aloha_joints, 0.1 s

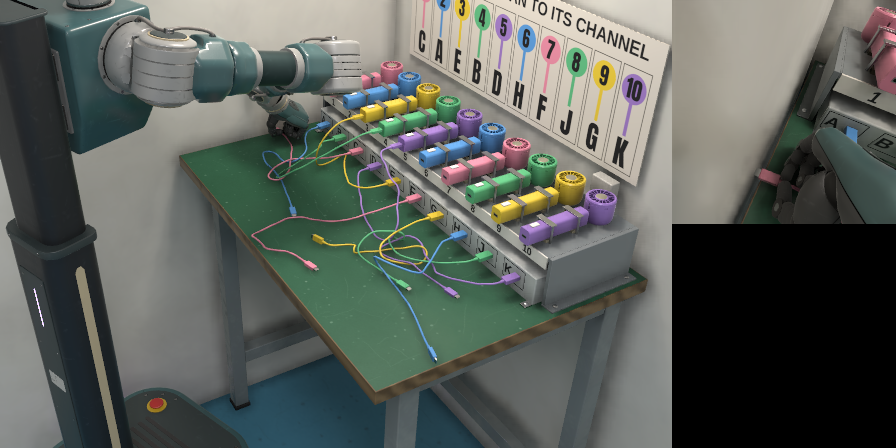R joints 77 14 -110 86 -141 57 -57, 579 96 -3, 1 38 -93, 93 -33 -13, 0, tips 17 40 105, 19 54 107, 6 44 69, -10 40 61, -21 39 55. Torso joints 703. Base. Camera -665 -1125 892, 64 54 -55, 65 -76 0
[1.344, 0.251, -1.928, 1.497, -2.461, 0.994, -0.987, 0.00, 0.017, 0.040, 0.105, 0.019, 0.054, 0.107, 0.006, 0.044, 0.069, -0.010, 0.040, 0.061, -0.021, 0.039, 0.055, 0.703, 0.000, 0.000, 0.000]

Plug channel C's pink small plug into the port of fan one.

[1.365, 0.260, -1.916, 1.529, -2.443, 1.023, -0.983, 0.00, 0.020, 0.057, 0.094, 0.023, 0.037, 0.096, 0.006, 0.044, 0.066, -0.010, 0.040, 0.058, -0.021, 0.039, 0.053, 0.703, 0.000, 0.000, 0.000]
